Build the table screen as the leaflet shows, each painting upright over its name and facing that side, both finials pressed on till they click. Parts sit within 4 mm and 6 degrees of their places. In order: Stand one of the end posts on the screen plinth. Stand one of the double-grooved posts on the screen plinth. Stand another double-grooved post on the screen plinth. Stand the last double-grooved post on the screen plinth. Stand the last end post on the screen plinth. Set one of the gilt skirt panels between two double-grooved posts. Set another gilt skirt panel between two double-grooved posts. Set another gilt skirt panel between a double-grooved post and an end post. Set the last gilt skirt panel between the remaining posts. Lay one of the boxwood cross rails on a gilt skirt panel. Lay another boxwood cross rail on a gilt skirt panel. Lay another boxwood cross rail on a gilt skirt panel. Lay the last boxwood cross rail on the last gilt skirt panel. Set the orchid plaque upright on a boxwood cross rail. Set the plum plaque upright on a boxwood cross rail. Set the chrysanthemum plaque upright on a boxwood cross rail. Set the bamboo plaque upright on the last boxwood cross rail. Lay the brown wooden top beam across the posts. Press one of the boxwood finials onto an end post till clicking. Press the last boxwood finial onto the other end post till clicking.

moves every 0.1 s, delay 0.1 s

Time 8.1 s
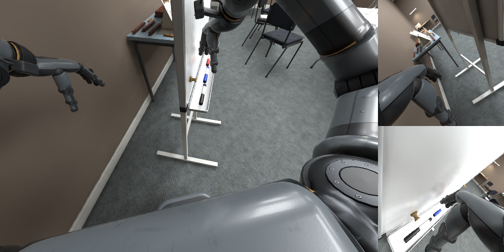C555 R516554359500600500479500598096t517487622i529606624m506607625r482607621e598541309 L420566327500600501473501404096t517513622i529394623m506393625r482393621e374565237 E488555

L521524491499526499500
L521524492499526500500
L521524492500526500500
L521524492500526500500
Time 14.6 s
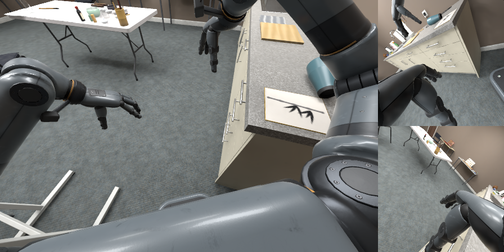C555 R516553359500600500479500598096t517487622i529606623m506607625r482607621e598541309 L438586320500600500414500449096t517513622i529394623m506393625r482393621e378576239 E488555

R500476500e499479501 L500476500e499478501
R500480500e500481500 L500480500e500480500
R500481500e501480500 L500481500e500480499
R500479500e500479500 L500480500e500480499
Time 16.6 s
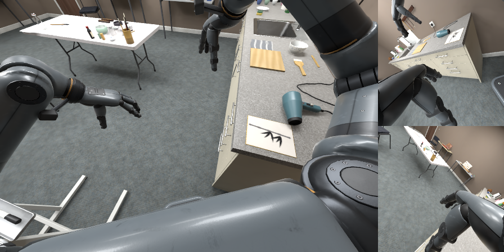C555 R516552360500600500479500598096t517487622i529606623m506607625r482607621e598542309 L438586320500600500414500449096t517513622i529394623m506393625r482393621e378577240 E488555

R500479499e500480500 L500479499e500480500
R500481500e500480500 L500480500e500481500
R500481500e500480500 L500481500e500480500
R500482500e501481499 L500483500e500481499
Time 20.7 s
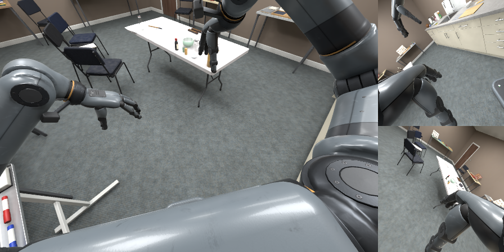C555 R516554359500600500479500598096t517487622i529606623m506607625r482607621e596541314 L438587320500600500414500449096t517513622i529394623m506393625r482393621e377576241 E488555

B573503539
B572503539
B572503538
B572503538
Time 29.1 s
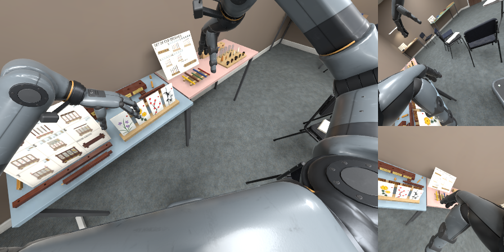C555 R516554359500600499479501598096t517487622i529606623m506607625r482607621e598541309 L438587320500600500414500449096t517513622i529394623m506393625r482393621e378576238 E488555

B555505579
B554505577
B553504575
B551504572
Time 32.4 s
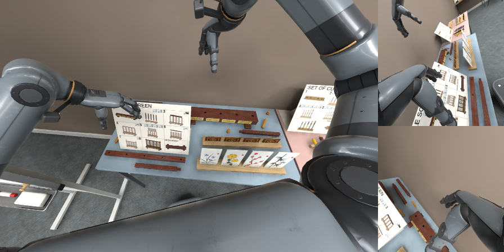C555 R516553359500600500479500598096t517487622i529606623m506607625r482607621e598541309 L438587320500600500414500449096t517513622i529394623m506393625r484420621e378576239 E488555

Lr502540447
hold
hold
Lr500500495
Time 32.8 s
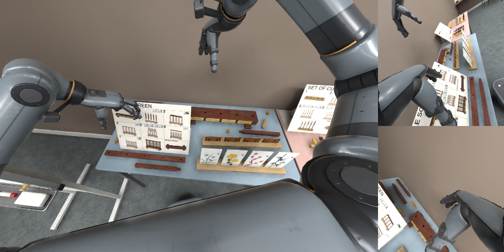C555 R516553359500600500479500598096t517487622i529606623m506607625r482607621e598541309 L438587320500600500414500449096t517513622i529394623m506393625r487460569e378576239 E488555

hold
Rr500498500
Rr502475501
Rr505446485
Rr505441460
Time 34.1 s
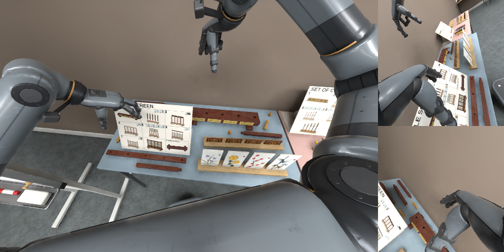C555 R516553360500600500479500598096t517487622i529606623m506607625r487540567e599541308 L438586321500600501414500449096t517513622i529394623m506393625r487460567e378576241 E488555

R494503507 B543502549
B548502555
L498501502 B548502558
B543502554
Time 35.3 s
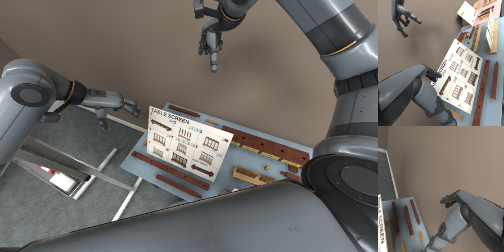C555 R516553360500600500479500598096t517487622i529606623m506607625r487540567e598541309 L438587320500600500414500449096t517513622i529394623m506393625r487460567e378576239 E488555

hold
hold
hold
hold
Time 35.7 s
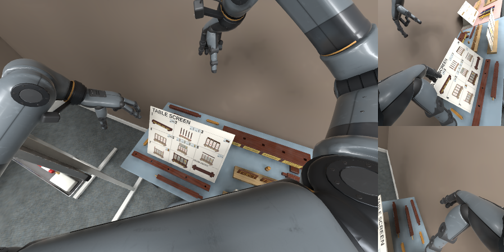C555 R516553360500600500479500598096t517487622i529606623m506607625r487540567e598541309 L438587320500600500414500449096t517513622i529394623m506393625r487460567e378576239 E488555

R495503501496498500500t500503501i500498501m500497500
R489508504492496499500t500505502r500500499
R483514506486493498500t500502501m500498500r500500499
R477518507481491498500t500504501i499495501m500495500r500499500
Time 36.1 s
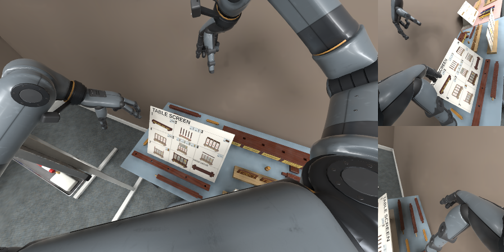C555 R512557360502599487474513596096t517491623i529604624m506604625r487540566e593543313 L438587320500600500414500449096t517513622i529394623m506393625r487460567e378576239 E488555

R473523510478490497500t500504501i499494501m500495500r500500501
R471526513479491497500t500505501i499494500m500495500
R471529519484496496500i500496500m500495500
R473531525490502495500t500505500i500496500m500495500
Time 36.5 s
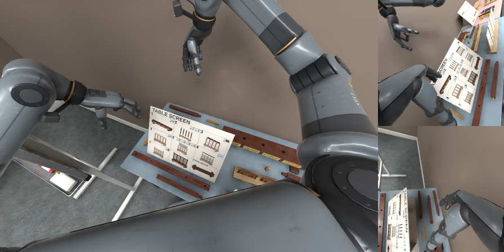C555 R500568365510590458465543583087t517495624i528597625m506599625r487540567e575546322 L438587320500600500414500449096t517513622i529394623m506393625r487460567e378576239 E488555

R477533531496507495500t500506500i500496500m500495500
R480536534500511495500t500501500i500498500m500498500r500500499
R481539533502512495500t500512502i499492501m500491500r500500497
R482542531503512494500t500500499i500497500m500495500r500500499
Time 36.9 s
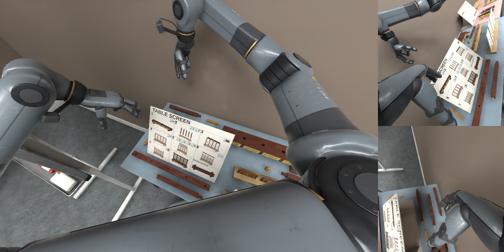C555 R490584379512587452480549585076t517500625i528592625m506593625r487540566e557547326 L438587320500600500414500449096t517513622i529394623m506393625r487460567e378576239 E488555

R484545529504512494500t500506499i500497500m500495500r500500501
R486547527504511495500i500499499m500495500
R491548522506512496500t500506499i500498499r500500501
R497549516509512497500t500503500i500497500m500495500
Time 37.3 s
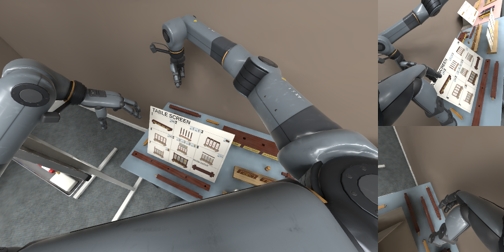C555 R485605390511588454499546589064t517507624i527588625m506585625r487540567e541550326 L438587320500600500414500449096t517513622i529394623m506393625r487460567e378576239 E488555

R505551509511513499500t500503500i500495500m500496500
R511553503513514500500t500504500i499495500m500495500e522530497
R515554499515514500500i500495500m500495500e527531496
R516553498516513500500i500495500m500495500e526528494
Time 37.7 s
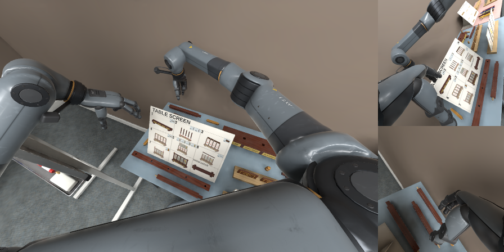C555 R487625392506594466516532593055t517510624i527583625m506581625r487540567e544558325 L438587320500600500414500449096t517513622i529394623m506393625r487460567e378576239 E488555

R516553497515513500500t499503500i500495500m500497500
R515553496514513501500t499504500
R514550497514512501500
R512544497512511500500t500506499i500497499m500497499r500500499
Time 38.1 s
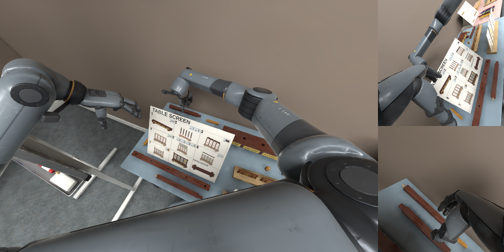C555 R495652392501600490536509593046t516515624i526578625m506577625r487540567e553572321 L438587320500600500414500449096t517513622i529394623m506393625r487460567e378576239 E488555

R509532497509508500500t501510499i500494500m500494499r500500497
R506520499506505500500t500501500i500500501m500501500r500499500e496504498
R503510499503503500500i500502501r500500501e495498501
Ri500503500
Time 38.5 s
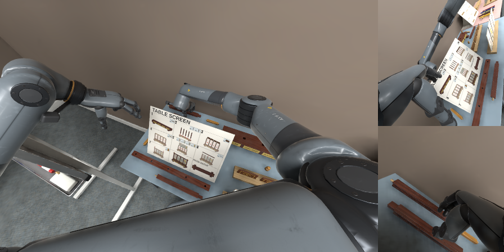C555 R497662391500600500544500590038t517520623i526575625m506575624r487540566e552575320 L438587320500600500414500449096t517513622i529394623m506393625r487460567e378576239 E488555

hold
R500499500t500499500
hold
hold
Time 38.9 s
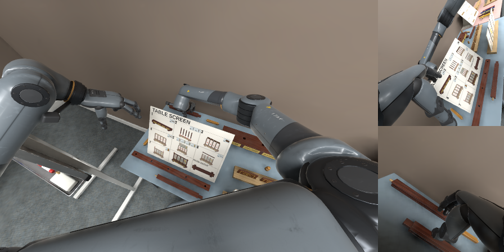C555 R498662391500600500544500590044t516517624i526577625m506577624r487540567e551574320 L438587320500600500414500449096t517513622i529394623m506393625r487460567e378576239 E488555

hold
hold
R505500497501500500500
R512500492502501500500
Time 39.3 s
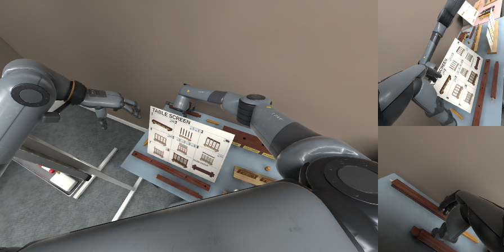C555 R498662391500600501544499590044t516517624i526577625m506577624r487540567e552574320 L438587320500600500414500449096t517513622i529394623m506393625r487460567e378576239 E488555

R523500488503501499500
R531500486503501499500
R534501487
R533501488499499500500
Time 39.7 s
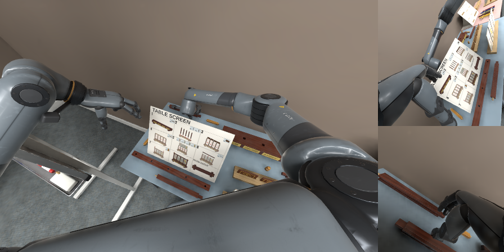C555 R510662385501600505546495589044t516517624i526577625m506577624r487540567e566573319 L438587320500600500414500449096t517513622i529394623m506393625r487460567e378576239 E488555

R526502492497499499500
R516501496497499499500
R508500499498499500500
hold
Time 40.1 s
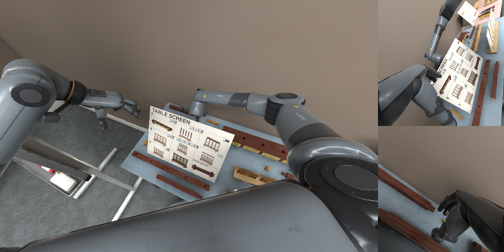C555 R518662383502600502544497590044t516517624i526577625m506577624r487540567e572571318 L438587320500600500414500449096t517513622i529394623m506393625r487460567e378576239 E488555

R500500500
hold
Rt500497500i500502500m500502500
R499500499499500498500t500491500i501508500m500508500
R498499498497500495500t500489500i501510500m500510500
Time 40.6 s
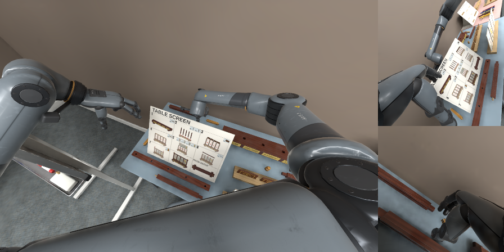C555 R518662383503600501544498590049t516514624i527580625m506580624r487540567e573571318 L438587320500600500414500449096t517513622i529394623m506393625r487460567e378576239 E488555

R496499498496500492500i501508500
R495499498495500491500m500504500
R496499498495500492500
R498500498497500494500
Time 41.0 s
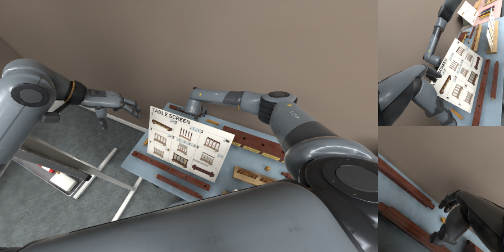C555 R517662382513599495544499590065t516506624i527587625m506587624r487540567e568571319 L438587320500600500414500449096t517513622i529394623m506393625r487460567e378576239 E488555

R499500499499500497500
hold
hold
hold
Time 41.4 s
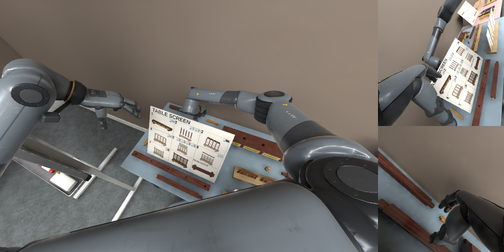C555 R517662381517598493544499590065t516506624i527587625m506588624r487540567e564571320 L438587320500600500414500449096t517513622i529394623m506393625r487460567e378576239 E488555

R498502498499500498500t500503500i500498500m500497500
R496505495498500496500t500509500i499492500m500492500
R495510492497501493500t500512500i499488500m500488500
R494513490496501491500t500506500i499493500m500493500
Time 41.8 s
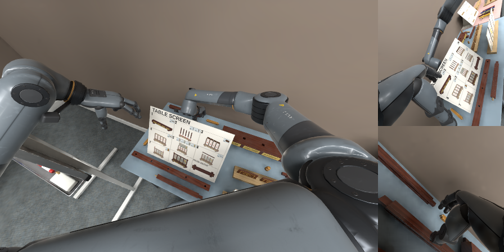C555 R516664379523597490544499590051t516513624i527580625m506581625r487540567e560573320 L438587320500600500414500449096t517513622i529394623m506393625r487460567e378576239 E488555

R494515490496500492500t501508499m500496499r500500499
R496515492497500494500t500499500i500498500m500498500r500500499
R499514494498500496500t500503500i500496500m500497500r500499500
R501512497t500506500i500495500m500496500r500500499
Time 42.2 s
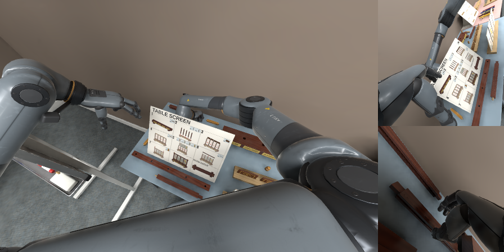C555 R515671375532593485544499590042t517517624i526576625m506576624r487540566e551576319 L438587320500600500414500449096t517513622i529394623m506393625r487460567e378576239 E488555

R501509499t501518497i499490498m500491498r500500498
R501505499t500503500i500496500m500496500r500500501
Rt500495500i500496500m500496501
R500501500i500498501m500498501
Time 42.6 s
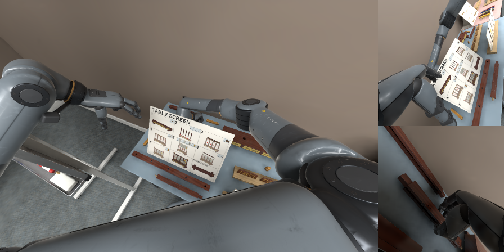C555 R515673375533593485544499590029t517524623i526569624m506570624r487540566e550578318 L438587320500600500414500449096t517513622i529394623m506393625r487460567e378576239 E488555

Ri500496500m500496500
Ri500495500m500495500
Ri500495500m500495500
Ri500495500m500496500
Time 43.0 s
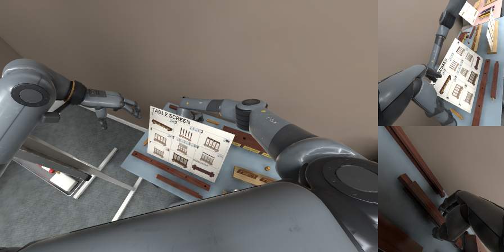C555 R515674375533593485544499590029t517519623i525564625m506564624r487540567e550578318 L438587320500600500414500449096t517513622i529394623m506393625r487460567e378576239 E488555

Ri500495500m500495500
R500499500i499494500m500495500
R500496500i499494500m500495500
R500491500i499494500m500495500e501492505
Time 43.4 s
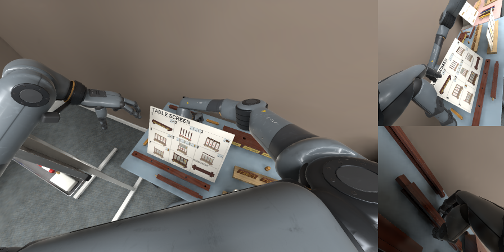C555 R515673375533593485544499590023t517519623i524558625m506559625r487540567e551577319 L438587320500600500414500449096t517513622i529394623m506393625r487460567e378576239 E488555

R500484500i499494499m500495500
R500479500i500495499m500495500
R500480500t500506500m500498499
R501485499t501520497i499492497m500493496r500500498
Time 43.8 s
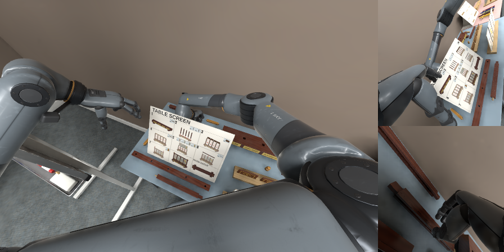C555 R515665375532593485544499590017t517519623i524552624m506553624r487540567e554572321 L438587320500600500414500449096t517513622i529394623m506393625r487460567e378576239 E488555

R500492499t500504500i500499500m500498500r500501500
R500497500t500504501i500501501
Rt500501502r500500501
hold
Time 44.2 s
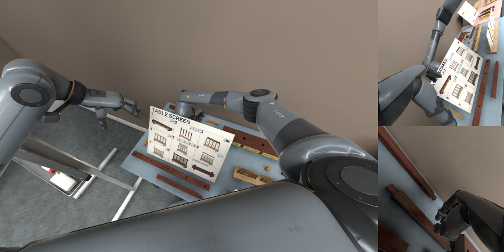C555 R515663375532593485544499590006t517528624i524551625m506551624r487541567e555571321 L438587320500600500414500449096t517513622i529394623m506393625r487460567e378576239 E488555

R500500501t500504500i501508500m500510500
R500498505500500501500t500497499i501515500m500515500
R500495510500500504500t500490500i502519500m500519500
R499493515502500508500t500485500i502519500m500519500
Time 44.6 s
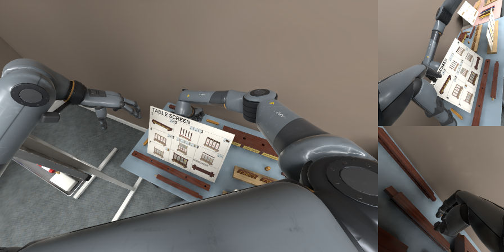C555 R515662377530594485544500590020t517528623i525564625m506565624r487540567e555570322 L438587320500600500414500449096t517513622i529394623m506393625r487460567e378576239 E488555

R499494517505500511500t500482500i502519500m500518500
R500497512509500516500t500482500i502518500m500517500
R501500505512500520500
R504502500512500521500
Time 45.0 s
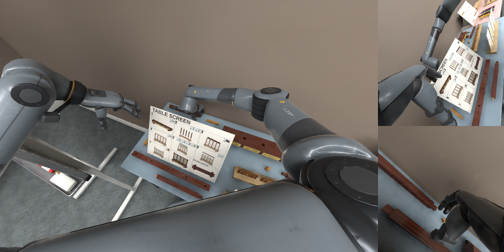C555 R514661383508600497544499590062t517508624i527586625m506586624r487540567e566569321 L438587320500600500414500449096t517513622i529394623m506393625r487460567e378576239 E488555

R505504497510500520500
R504503497507500515500m500501500
R502502498505500509500
R501501499503500505500
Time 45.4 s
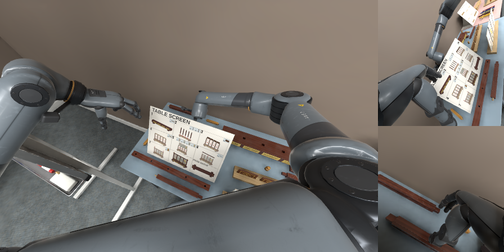C555 R514662382485598509544499590066t517505624i527588625m506588624r487540567e577569317 L438587320500600500414500449096t517513622i529394623m506393625r487460567e378576239 E488555

R500501499
hold
hold
R500503499
R499506498
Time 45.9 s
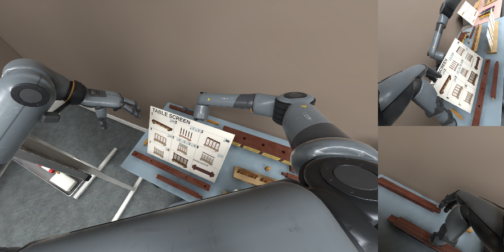C555 R514662382483598510544499590066t517505624i527588625m506588624r487540567e578570317 L438587320500600500414500449096t517513622i529394623m506393625r487460567e378576239 E488555

R497511496
R496515494
R496516495
R497515497500501500500
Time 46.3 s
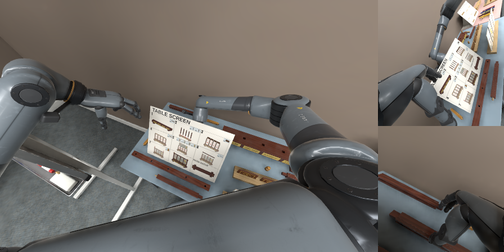C555 R513668380483598510544499590066t517505624i527588625m506588624r487540567e575573316 L438587320500600500414500449096t517513622i529394623m506393625r487460567e378576239 E488555

R498513498
R499511499t500502500i500497500m500497500
R499508500t500505500i500495500m500495500
R500505501m500495500
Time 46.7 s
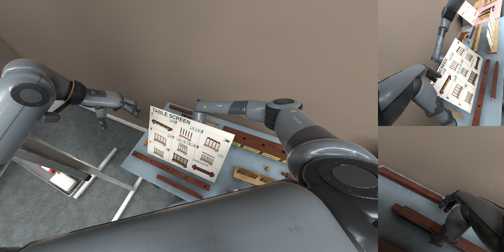C555 R512673379483598510545499589064t517506624i527587625m506587624r487540567e573576316 L438587320500600500414500449096t517513622i529394623m506393625r487460567e378576239 E488555

Rt500499500i500495500m500495500
Rt500498500i500495500m500495500
Ri500495500m500495500
Ri500495500m500495500
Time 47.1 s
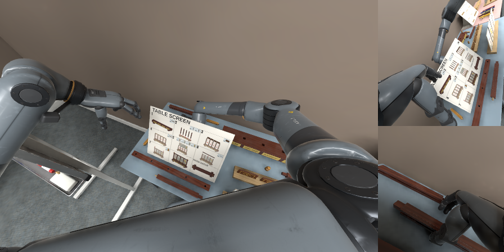C555 R512674380483598510545499589057t517507624i527580625m506580624r487540567e572576316 L438587320500600500414500449096t517513622i529394623m506393625r487460567e378576239 E488555

Ri500495500m500495500
Ri500495500m500495500
Ri500495500m500495500
Ri500495500m500495500
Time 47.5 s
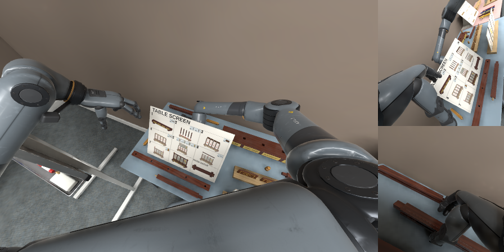C555 R512674380483598510545499589051t517506624i526574625m506575624r487540567e572576316 L438587320500600500414500449096t517513622i529394623m506393625r487460567e378576239 E488555

Ri500495500m500496500
Ri500495500m500496500
Ri500495500m500496500
Ri500495500m500496500
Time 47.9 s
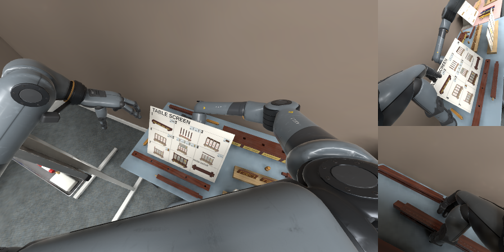C555 R512674380483598510545499589046t517506624i525568625m506569624r487540567e572576316 L438587320500600500414500449096t517513622i529394623m506393625r487460567e378576239 E488555

Ri500495500m500496500
Ri500495500m500496500
Ri500495500m500496500
Ri500495500m500496500
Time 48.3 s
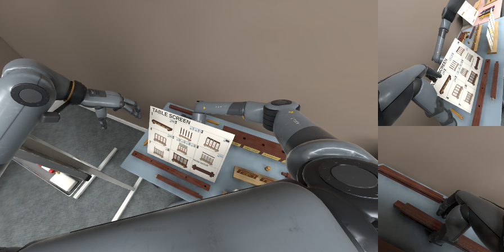C555 R512674380483598510545499589040t517506624i525562625m506564624r487540567e572576316 L438587320500600500414500449096t517513622i529394623m506393625r487460567e378576239 E488555

Ri499495500m500496500
Ri499494500m500496500
R500496499i499494500m500496500
R500492499i499494500m500496501
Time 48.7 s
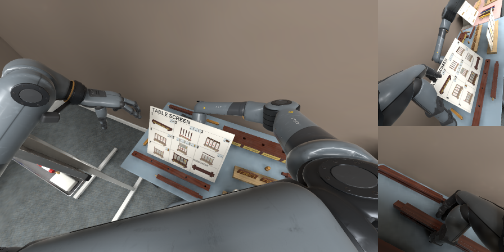C555 R512674380483598510545499589035t517506624i524556625m506560624r487540567e573576316 L438587320500600500414500449096t517513622i529394623m506393625r487460567e378576239 E488555

R500484500m500496501
R500479500m500495500
R500480500t500506500i500499499m500499499
R501485500t500515499i500496498m500496497r500500499
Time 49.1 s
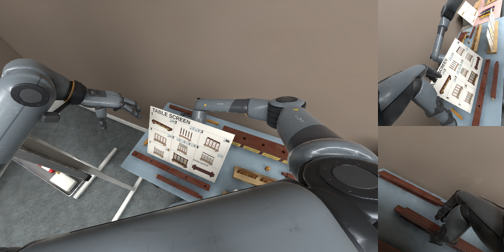C555 R512666380483598510545499589030t517507624i524551625m506554625r487540567e576572317 L438587320500600500414500449096t517513622i529394623m506393625r487460567e378576239 E488555

R500492500t500508500i500501500m500497500
Rt500509500
R500500500t500509500
Rt500509500r500500501
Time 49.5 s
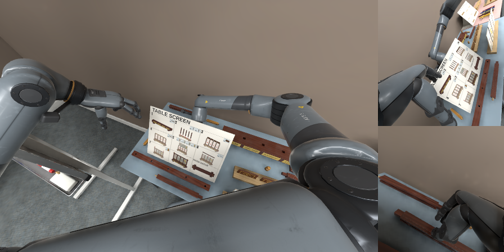C555 R512664380483598510545499589016t517518624i524551625m506551625r487540566e576570317 L438587320500600500414500449096t517513622i529394623m506393625r487460567e378576239 E488555

Rt500509500
Rt500508500
Rt500507500
R500500501i501510500m500510500
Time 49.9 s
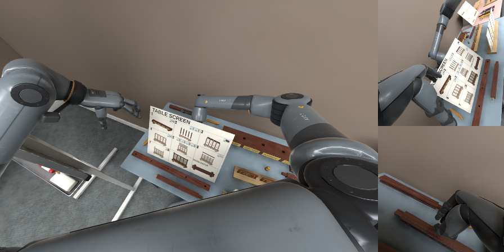C555 R512664380483598510545499589005t517529624i524551625m506551625r487540567e576570317 L438587320500600500414500449096t517513622i529394623m506393625r487460567e378576239 E488555

R502501504497499499500t500496500i501514501m500516500
R502503510495499498500t500489500i502516500m500519500
R499505518495500496500t500484500i502516500m500519500
R496505521495500493500t500487500i501515499m500514500
